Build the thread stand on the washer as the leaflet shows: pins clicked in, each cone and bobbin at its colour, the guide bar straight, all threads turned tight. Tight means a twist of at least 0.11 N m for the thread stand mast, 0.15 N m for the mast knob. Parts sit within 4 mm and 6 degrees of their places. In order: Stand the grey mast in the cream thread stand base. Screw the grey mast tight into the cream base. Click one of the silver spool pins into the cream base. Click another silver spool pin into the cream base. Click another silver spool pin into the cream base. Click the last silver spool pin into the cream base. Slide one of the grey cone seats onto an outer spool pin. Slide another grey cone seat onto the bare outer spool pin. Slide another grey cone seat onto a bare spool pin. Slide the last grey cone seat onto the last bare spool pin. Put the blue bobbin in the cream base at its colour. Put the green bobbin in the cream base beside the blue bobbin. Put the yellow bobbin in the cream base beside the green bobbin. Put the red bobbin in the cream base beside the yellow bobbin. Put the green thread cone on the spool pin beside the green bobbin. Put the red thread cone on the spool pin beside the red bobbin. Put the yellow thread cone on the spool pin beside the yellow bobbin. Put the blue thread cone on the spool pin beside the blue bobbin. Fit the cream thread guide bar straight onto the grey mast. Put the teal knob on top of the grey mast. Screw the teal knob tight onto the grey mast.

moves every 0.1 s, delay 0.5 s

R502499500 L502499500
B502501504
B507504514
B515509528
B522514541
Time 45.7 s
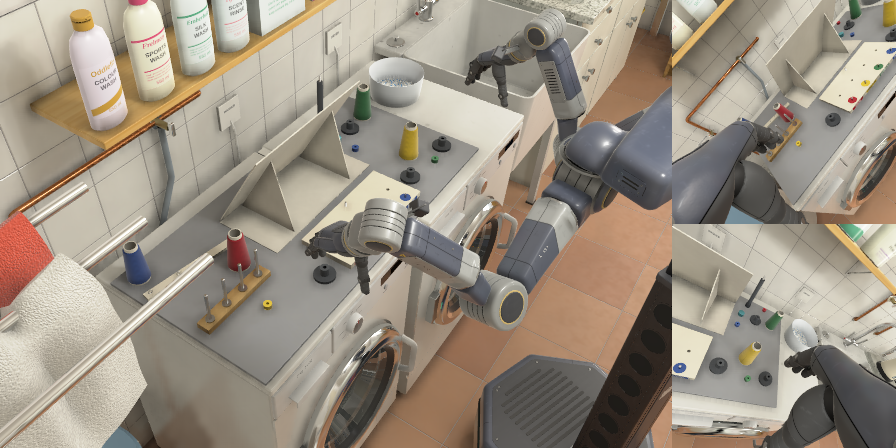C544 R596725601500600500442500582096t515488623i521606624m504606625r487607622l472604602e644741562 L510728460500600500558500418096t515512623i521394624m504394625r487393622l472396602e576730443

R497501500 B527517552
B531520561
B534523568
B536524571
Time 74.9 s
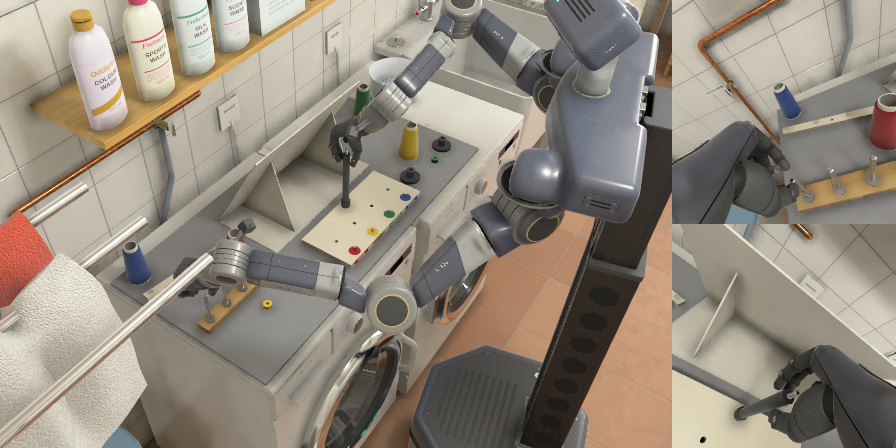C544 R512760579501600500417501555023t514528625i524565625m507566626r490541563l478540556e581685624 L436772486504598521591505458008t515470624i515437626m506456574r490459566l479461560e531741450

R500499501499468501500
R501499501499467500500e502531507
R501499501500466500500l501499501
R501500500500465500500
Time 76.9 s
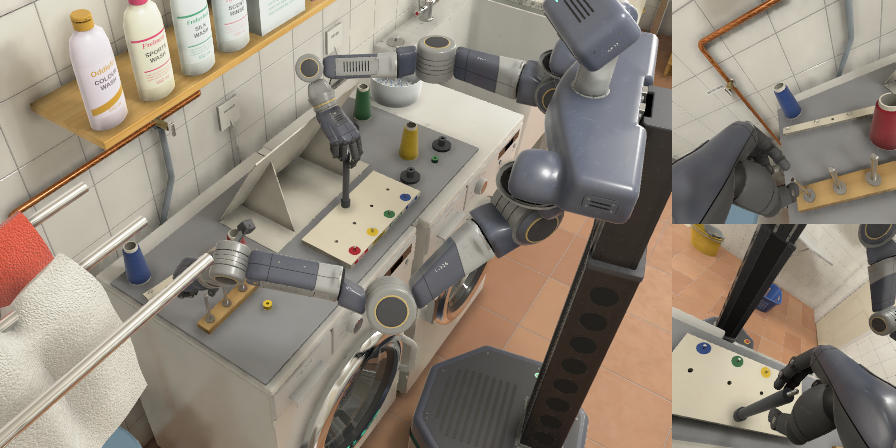C544 R512760580500600499565499424023t515528624i524565625m507566626r490540566l479539560e566708608 L436773486504598521591505458008t515470624i515437626m506456574r490459566l479461560e531741450

Rt500504500i500495500m500495500
Rt500504500i499500500m500500499
Ri500501500m500501500
Rt500502499i499496499m500497499
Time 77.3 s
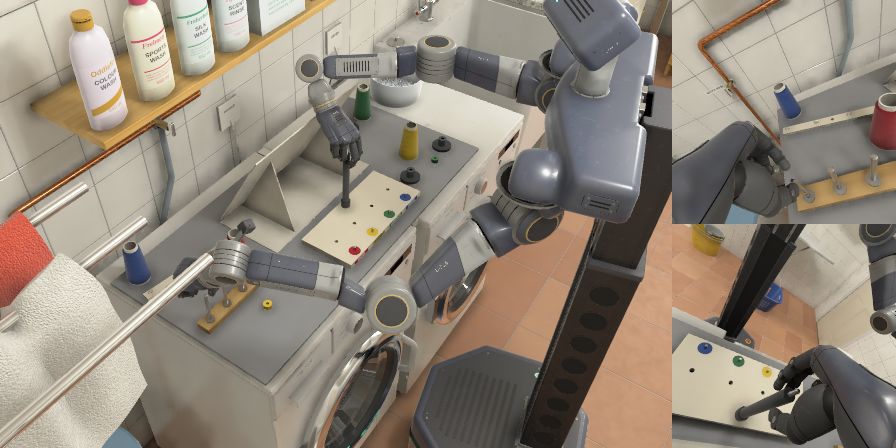C544 R511760580501600500565500424019t515529624i524563625m506563625r490540566l479539560e566707608 L436773486504598521591505458008t515470624i515437626m506456574r490459566l479461560e531741450

R502500500500502501500t501506498i499492498m500493498r500500498l500501498
R502500500500520501500t501511496i499490497m500491497r500500497l500500497e512500521
R502500501500542500500m500493497r500500497l501500497
R502500502500554500500i498493498r500500497l501500497e541508549
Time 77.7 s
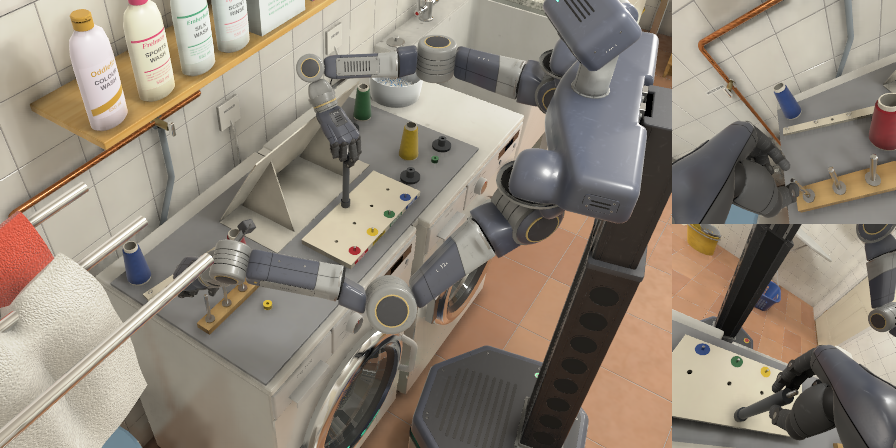C544 R512760579501600500563499423013t515532624i524560626m506560626r490540566l479539560e566708609 L436773486504598521591505458008t515470624i515437626m506456574r490459566l479461560e531741450

R502500502500557501500r500500497e545503546
R503500501500556501500r500500497l500500498
R502499500499554501500t502511497r500500497l500500498e538485529
R502499500499548501500e529472519
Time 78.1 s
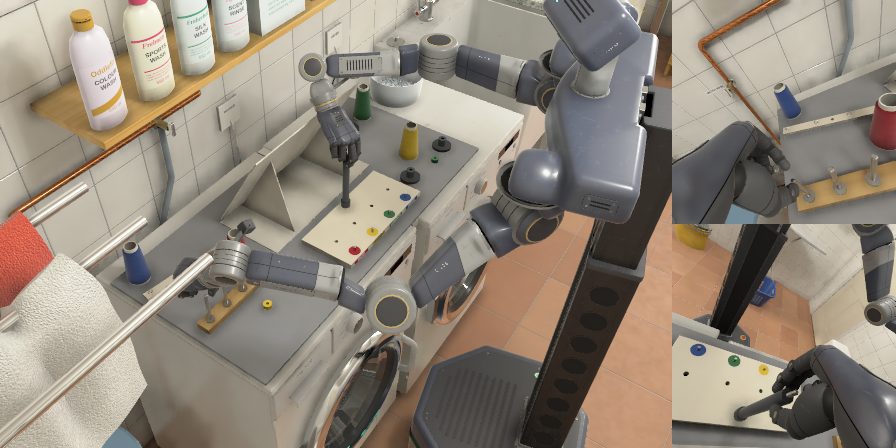C544 R512760579500600500553500415010t515533624i524559626m507558625r490540565l479539558e569707613 L436773486504598521591505458008t515470624i515437626m506456574r490459566l479461560e531741450

R502499500499541501500t503511497r500501497l500501498e518466509
R502500500499537500500
R502499499500534500500
R502499499500532500500r499501499l500501499
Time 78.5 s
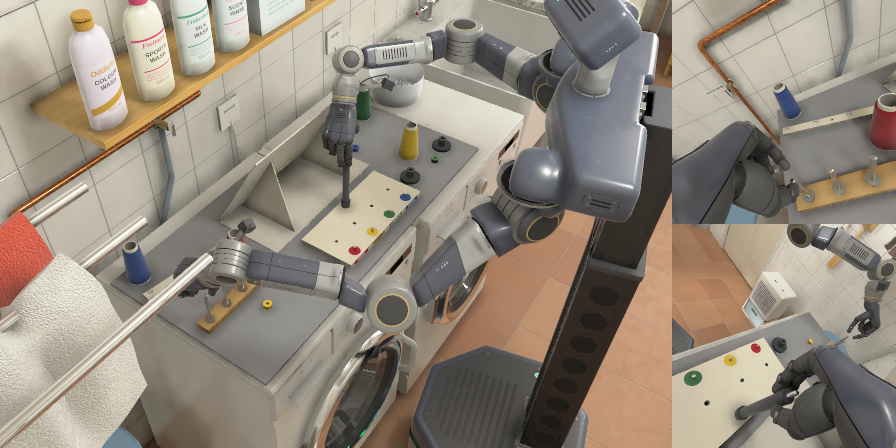C544 R512760579501600501473501404010t514534624i524559626m507559625r490540561l479539555e587708633 L436773486504598521591505458008t515470624i515437626m506456574r490459566l479461560e531741450

R502500499500530501500e494475489
R503500499500530500500e491494492
R502500499500533500500m499494498r500501499l500501499
R502500499501537500500
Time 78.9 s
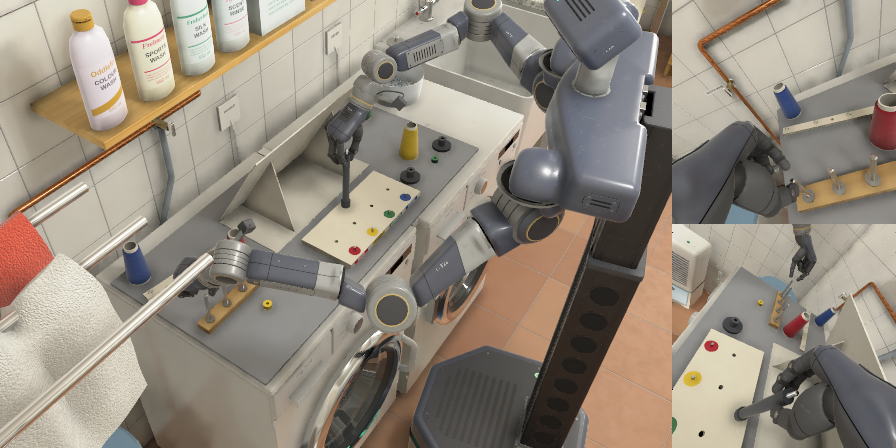C544 R512760579501600500420501440010t514533624i524558626m507558625r490541558l479540552e596694638 L436773486504598521591505458008t515470624i515437626m506456574r490459566l479461560e531741450

R502499499501540500500
R501500499500546500500e468498472
R500500499500552500500
R501500499501556499500e460507460
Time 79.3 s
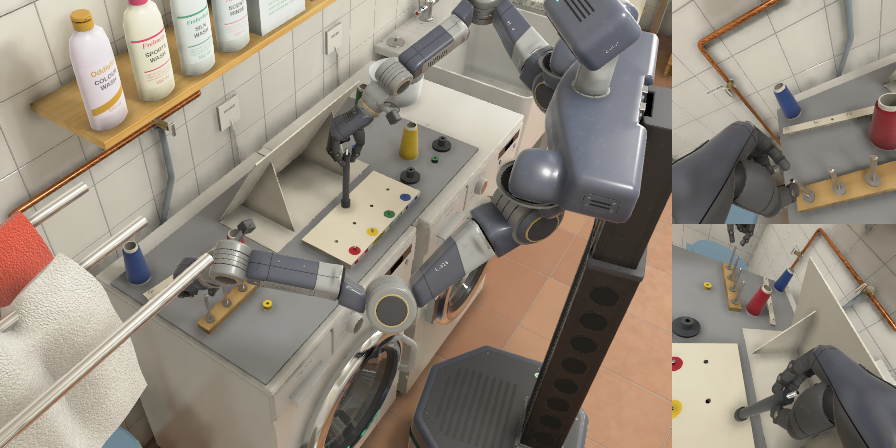C544 R512760579501600500401501483010t514533624i524559626m507559625r490542557l478541551e594683634 L436773486504598521591505458008t515470624i515437626m506456574r490459566l479461560e531741450

R500500499501557499500
R500500499501557499500e467516458
R500499499500557500500t504512496r500501500
R501499499500540500500
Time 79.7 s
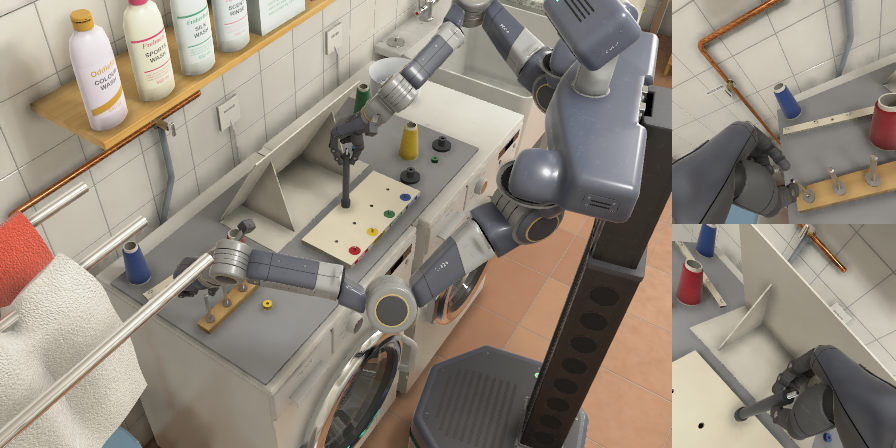C544 R512760579500600499410500544010t514533624i524558626m506558625r490542556l478542551e584680625 L436773486504598521591505458008t515470624i515437626m506456574r490459566l479461560e531741450

R501500499500516499500
hold
R501499499
R501499499500500500500t505511497i499495498m500495497
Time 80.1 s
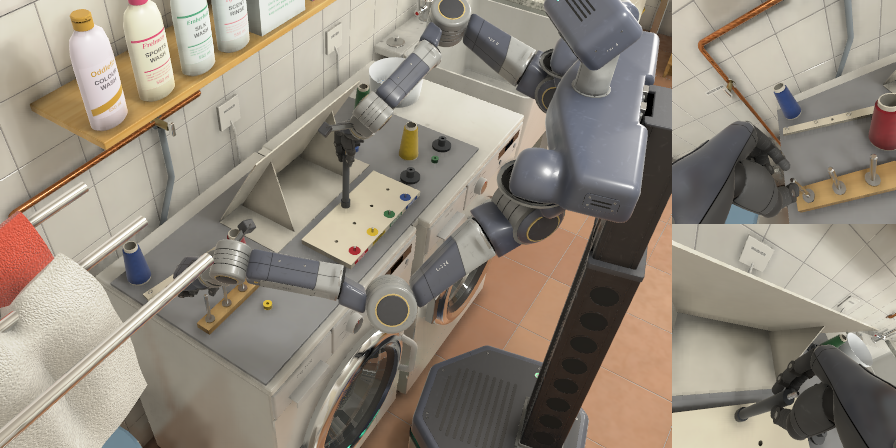C544 R512760579500600500474500597010t513533624i523558626m506558625r490542556l478542551e569684608 L436773486504598521591505458008t515470624i515437626m506456574r490459566l479461560e531741450

R501499499500499500500t502505499i500497499m500498499
R500499499500498500500t499500500i499500500m500501500
R500499500499498500500t499498500i500501500m500501500
R501500500499498499500t500497500i500503500m500502500
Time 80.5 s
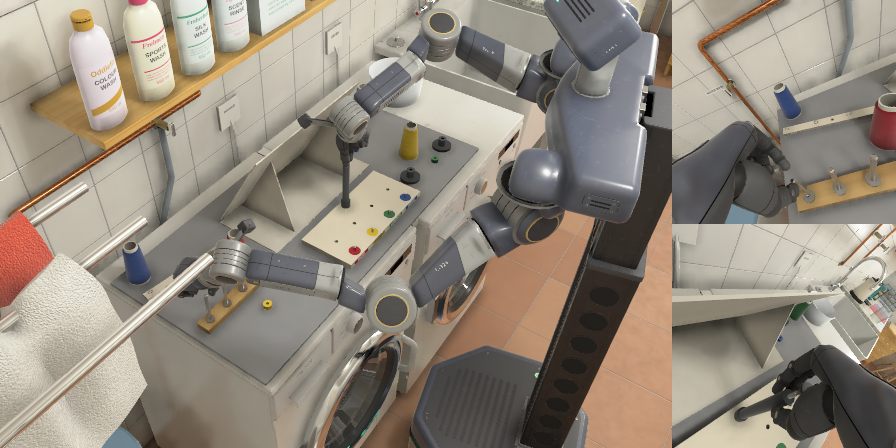C544 R512760579500600500510500599010t514533624i523558626m506558626r490543556l478542551e565689602 L436772486504598521591505458008t515470624i515437626m506456574r490459566l479461560e531741450

R502500500500482499500t501496500i500504500m500503500e506492508
R502500500500459500500m500503500
R503499500499446500500t500499500m500503500e524483533
R504499501499443500500i500502500m500503500r500499501l500500501
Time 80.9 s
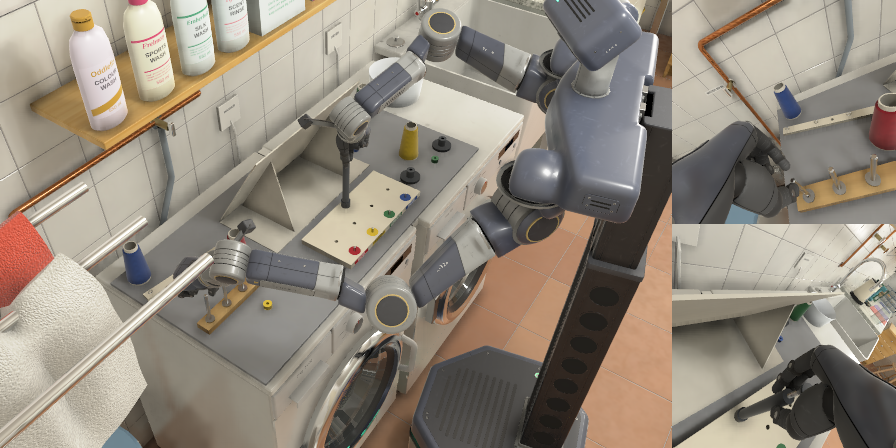C544 R512760579500600501509499600012t514533624i524559626m506559626r490543556l478542551e564689602 L436773486504598521591505458008t515470624i515437626m506456574r490459566l479461560e531741450

R504499501500444500500t501500500r500498503l500498504e534490539
R503499500500444500500r500497504l500499503e537494537
R502499500499449500500r500499506l500499504
R501499501499457501500r500500504l501500503e530505527
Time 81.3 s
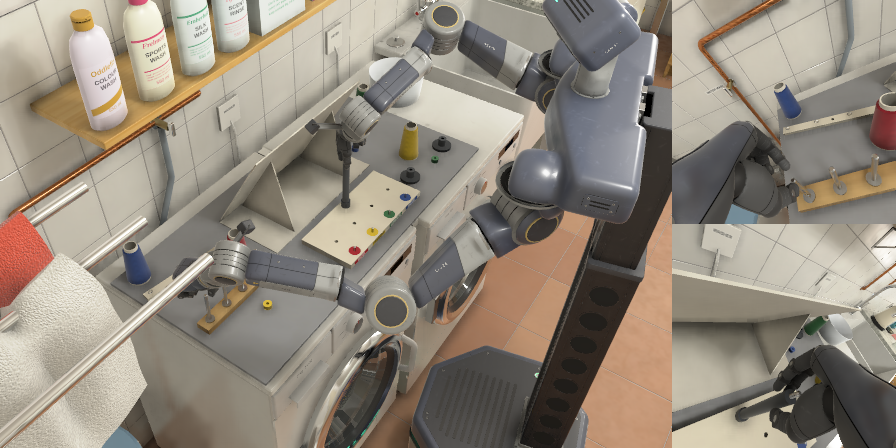C544 R511760579500600500478500598019t514529624i523563626m506563626r490543556l478542551e568685607 L435773486504598521591505458008t515470624i515437626m506456574r490459566l479461560e531741450

R501500501499461501500m500499499r500500502l500500503
R501500501499464500500r500500502l500500502
R500499502499467500500r500500502
R500499502499468500500r500500502l501500501
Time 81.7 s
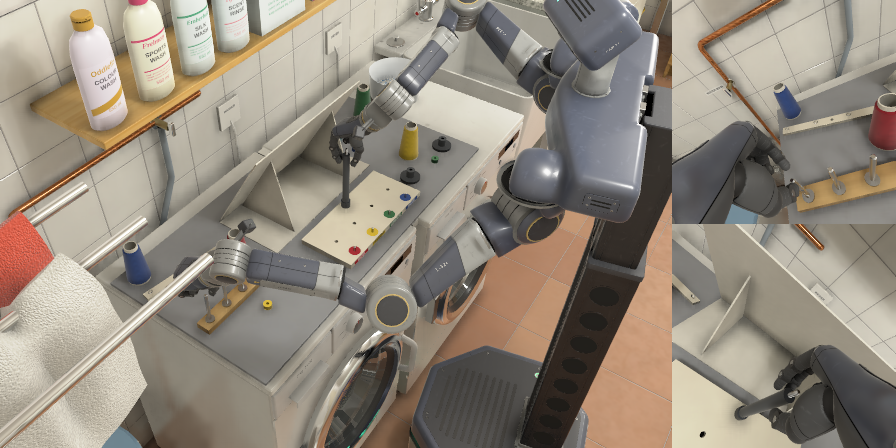C544 R512760579501600501411501546022t514529624i523565626m506566626r490541559l478540554e582680624 L436773486504598521591505458008t515470624i515437626m506456574r490459566l479461560e531741450

R501499501499468501500r500500502
R501499501500467501500
R501500501500465500500l500499501
R501500500500463500500
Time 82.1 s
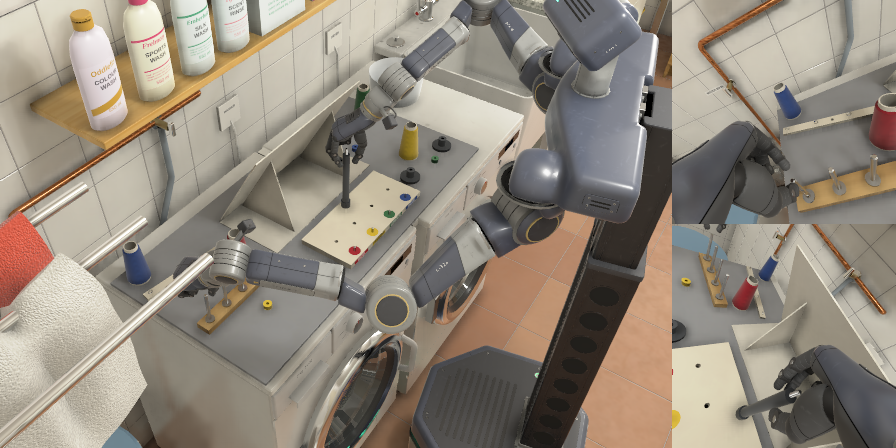C544 R513760579501600501401501486021t515529624i523565626m506565625r490540563l478540557e593683634 L436772486504598521591505458008t515470624i515437626m506456574r490459566l479461560e531741450

R501500500500458500500e478525487
R501500501500452500500
R501500500500447501500e459510469
R501500500501444501500l501500501
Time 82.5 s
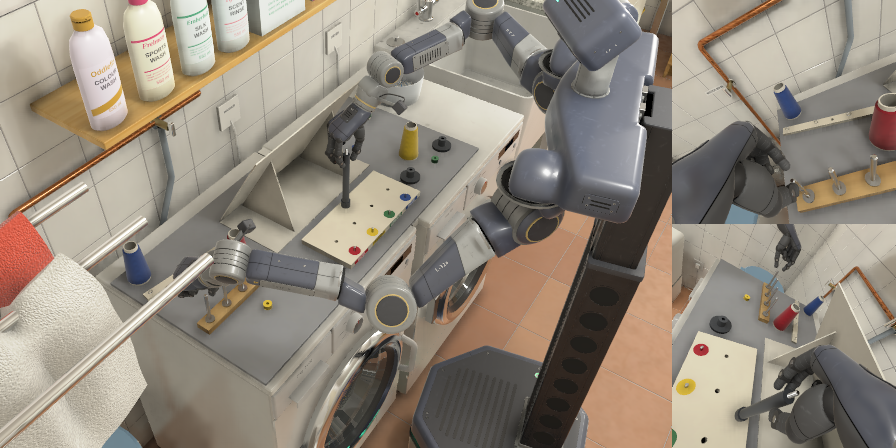C544 R512760579500600500419500441021t515529624i523565626m506565625r490540566l479540558e597697639 L436773486504598521591505458008t515470624i515437626m506456574r490459566l479461560e531741450

R500500500501443500500
R501500500501444500500e453491442
R501498499501461500500
R502498500501484500500
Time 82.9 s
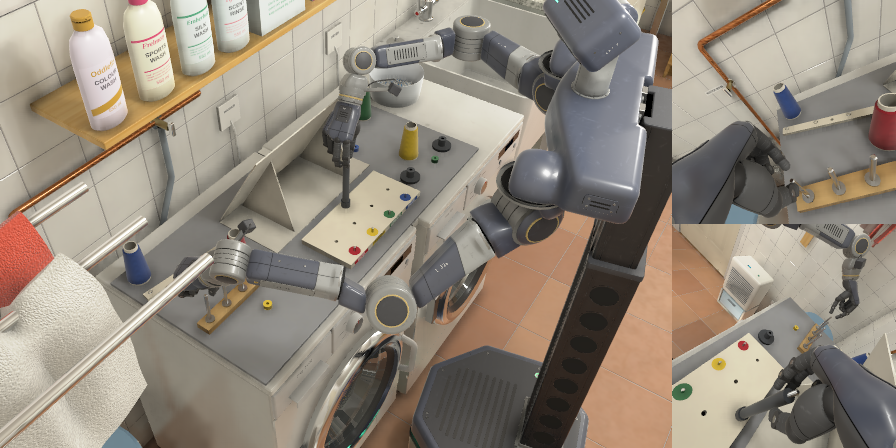C544 R512760580501600500471500404021t515529624i523565626m506565625r490540566l478539559e588710634 L436773486504598521591505458008t515470624i515437626m506456574r490459566l479461560e531741450

R503499502501496500500
hold
Ri500496499m501499500
R501500501501501500500t500504500i500493499m501496500
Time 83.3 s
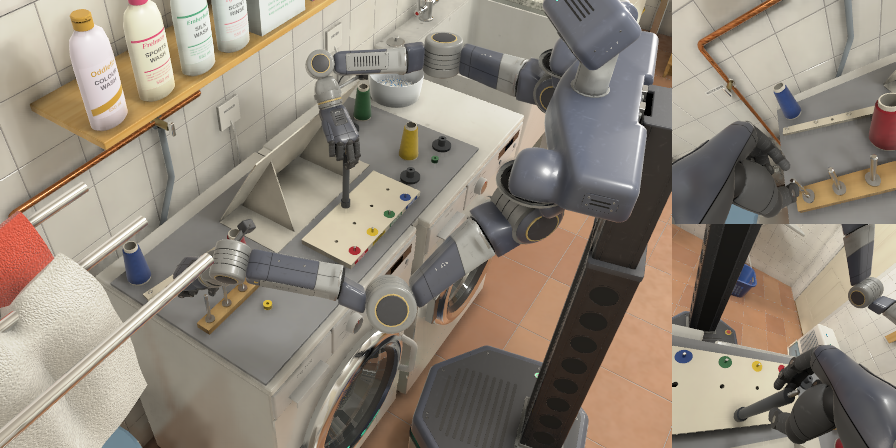C544 R512760579500600499553499415021t515529624i523565626m506565625r490540566l479539560e569709614 L436773486504598521591505458008t515470624i515437626m506456574r490459566l479461560e531741450

R501500501501503500500
Ri500496500m500496500
R502499502t500503500i500501500m500495500
Rt500503500m499500500
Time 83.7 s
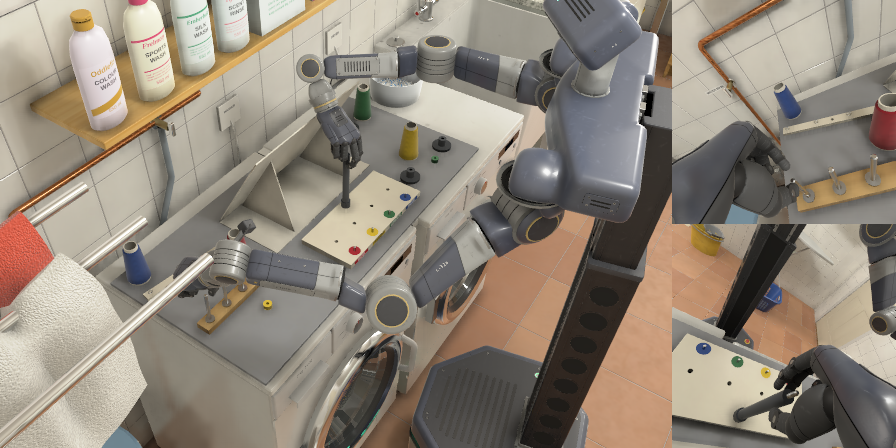C544 R512760579500600499565499424021t515529624i523565626m506565625r490540566l479539560e566708609 L436772486504598521591505458008t515470624i515437626m506456574r490459566l479461560e531741450

Rt501500500i500498499m499499499
Rt501504499i499494499m500496498r500500499l500500499
R502500501500501500500t501509497i499492498m500494498r500500497l500500497
R502500501500518500500t501511497i499492498m500493498
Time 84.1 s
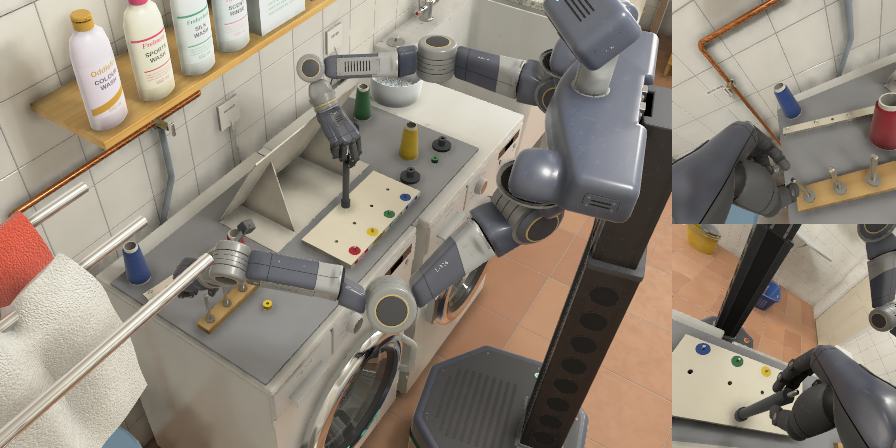C544 R512760579501600500563500422014t515532624i524560626m507562625r490540566l479539560e566708609 L436773486504598521591505458008t515470624i515437626m506456574r490459566l479461560e531741450

R502500501500541501500t501511497r500500497l501500497e528504542
R503500502500553501500r500500497
R503500502500557500500i498493498m499493497r500500497l501501498
R502500501500556500500r500500497l500500498e545500538
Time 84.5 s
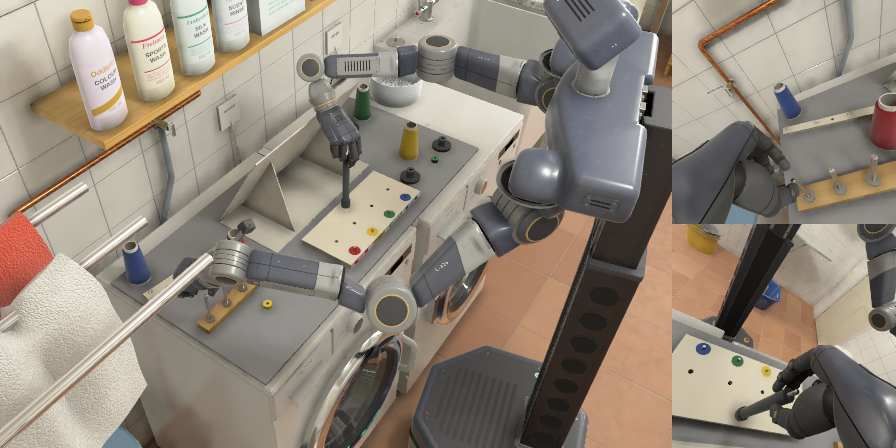C544 R512760580501600500563500422012t515534624i524560626m506561625r490540566l479539559e566708609 L436773486504598521591505458008t515470624i515437626m506456574r490459566l479461560e531741450

R502499500499554501500e540488530
R501499500499549501500t503510497r500501497l500500498e530474520 Le499497502
R501500501499541501500
R501499501500536501500e511464503
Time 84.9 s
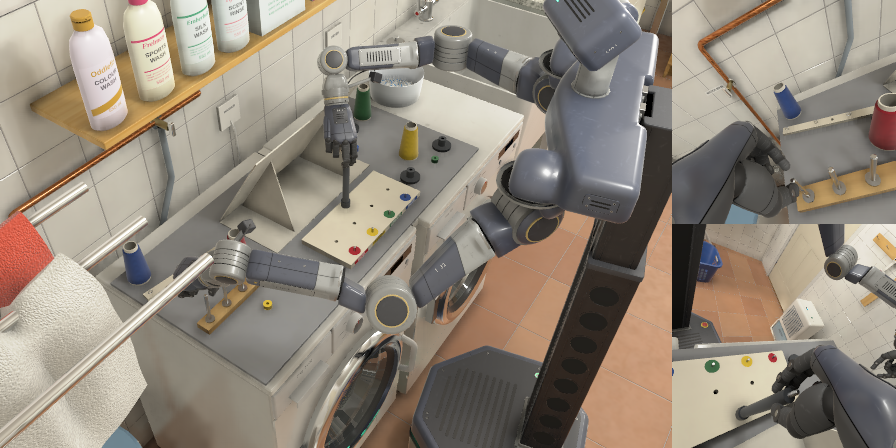C544 R512760580501600501506501400010t514535624i524559625m506561626r490540562l479540556e577709624 L436772486504598521591505458008t515470624i515437626m506456574r490459566l479461560e531741450

R501499500500535501500m500494498r499501498l500501499
R501499500500533500500
R502500501500531500500t502510497m500495498l500501499e493470488
R502500500500531500500t501507498i499495498m500496498r500501499l500501499e490483489
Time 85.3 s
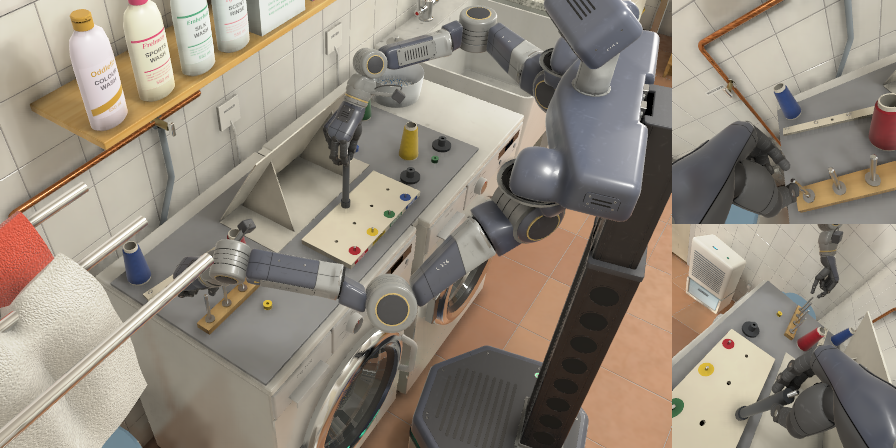C544 R512760579501600500435501424010t515535624i524559626m506560625r490541558l479540553e594704637 L436772486504598521591505458008t515470624i515437626m506456574r490459566l479461560e531740450

R502500500500533500500
R501500501500537500500r500501499
R501499501500541500500e475493478
R501500500500546500500
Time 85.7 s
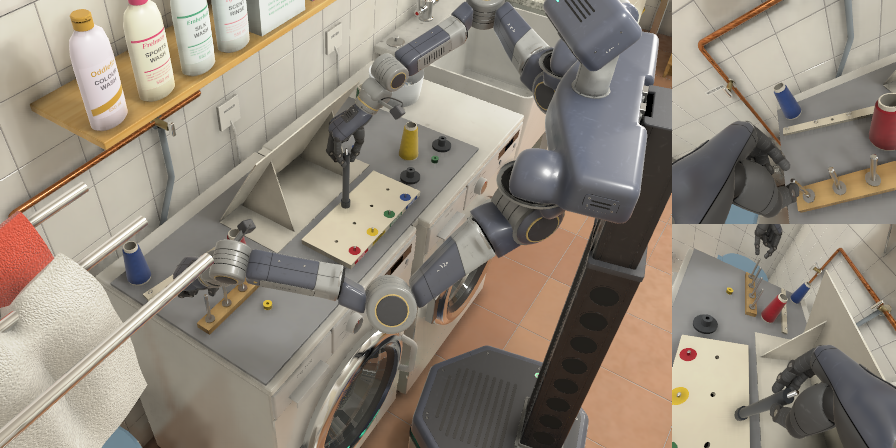C544 R512760579501600500406501466010t515534624i524559626m506560625r490542557l478541552e596687636 L436772486504598521591505458008t515470624i515437626m506456574r490459566l479461560e531741450

R500500501501553500500e462501464
R500499501501556500500
R500499501500557500500t502510497i499495499e465511460
R501500501500557500500t502512496i499495498
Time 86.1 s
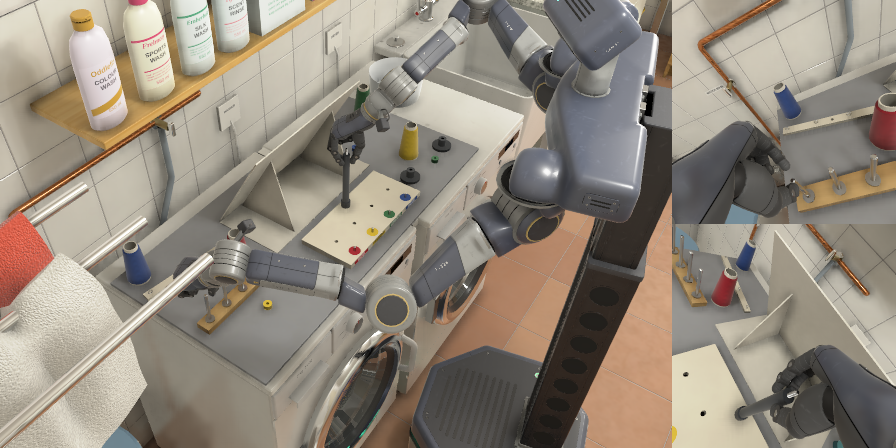C544 R512760579501600500402501518010t515534624i524559625m506560625r490543556l478542551e590680630 L436773486504598521591505458008t515470624i515437626m506456574r490459566l479461560e531741450

R501499501501557500500t503513496i499495498m500496498e473519463
R501499501500540499500
R502499501500516499500m500495498
R502499501
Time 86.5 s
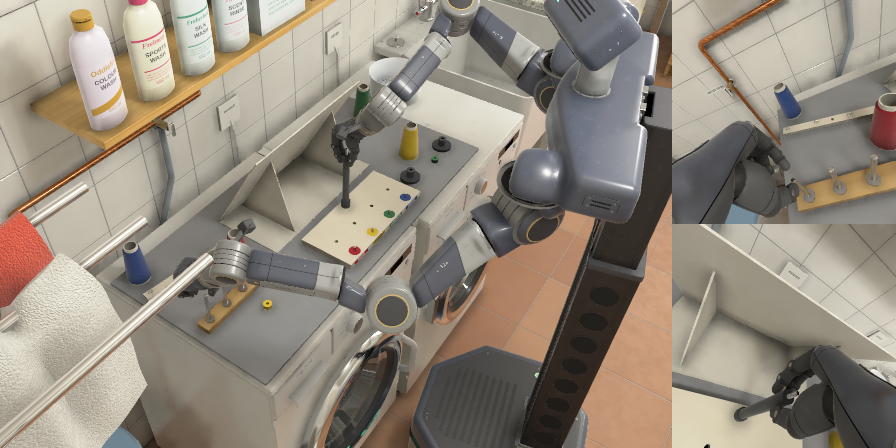C544 R512760579500600500445500583011t515533624i524558625m506559625r490543556l478542551e575681616 L436773486504598521591505458008t515470624i515437626m506456574r490459566l479461560e531741450

Rt503509498i499495499m500496499
Rt503507498i499496499m500497499
Rt501503499i499498499m500499499
R501500501500498500500t499500500i500500499m500500499
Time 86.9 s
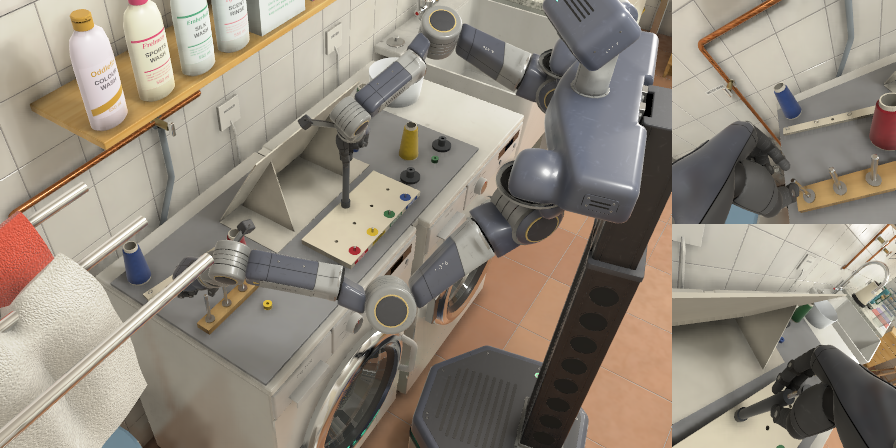C544 R512760579500600500509500600010t514534624i524558625m506560625r490543556l478542551e565687602 L435773486504598521591505458008t515470624i515437626m506456574r490459566l479461560e531741450

Rt500499500i500502500m500502500
R502499501499498501500t500498500i500503500m500503500
R502499501499482501500t500497500i500504500m500504500
R502500501499459501500e516486523
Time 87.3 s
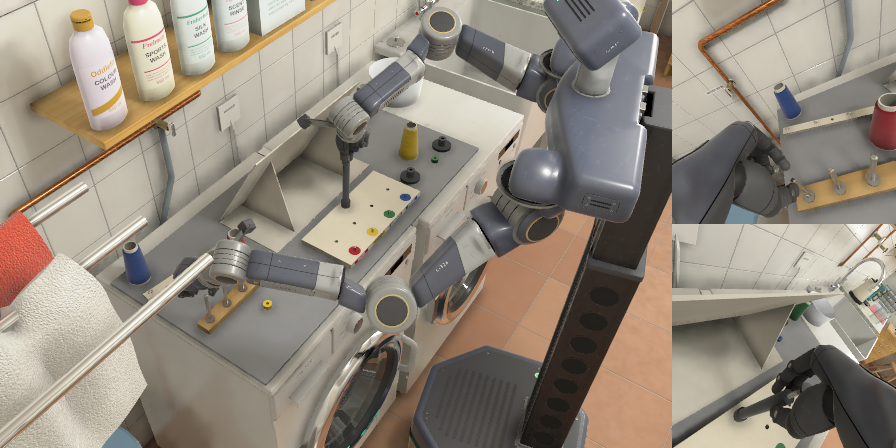C544 R512760579501600500510500600011t515533624i524558625m506560625r490543556l478542551e564687601 L436773486504598521591505458008t515470624i515437626m506456574r490459566l479461560e531741450

R502500501499447501500
R503499500500444500500t501499500i500502500m500501500r500499504l501498502e529485535
R503499500500443500500l501498503
R502499500500443501500r500498507l500498505e537496538
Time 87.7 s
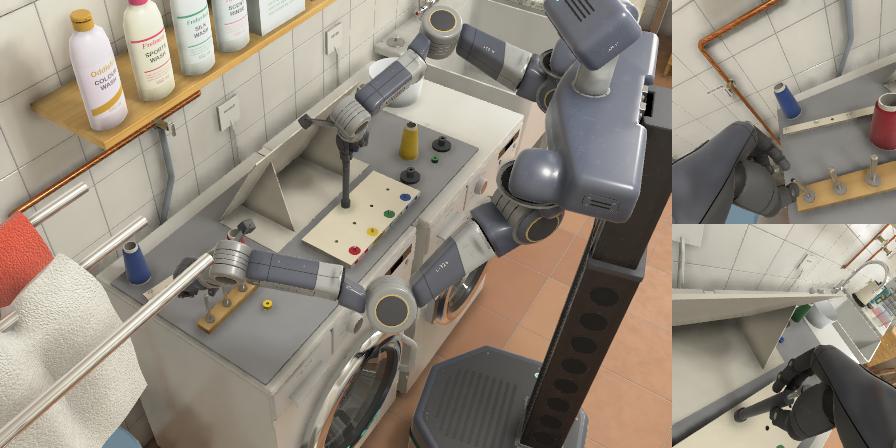C544 R512760579500600500504500600016t514531624i524561625m506562625r490543556l478542551e565687602 L436773486504598521591505458008t515470624i515437626m506456574r490459566l479461560e531741450

R502499500499449501500l500499504
R502499501499457501500r500500503e529504525
R501500501499461501500r500500502l501500502e524512522
R501499500499464500500r500500502
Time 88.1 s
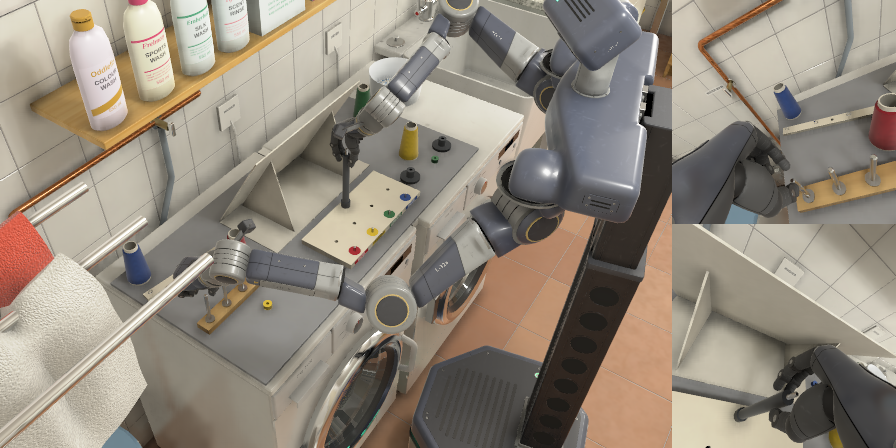C544 R512760579500600500431500572020t514529624i524564625m506565625r490542558l479541552e575680615 L436772486504598521591505458008t515470624i515437626m506456574r490459566l479461560e531741450

R501499501499467501500r500500502l500500502
R500499501500469501500l500500502
R501499501500469501500r500500501
R501500501500466500500
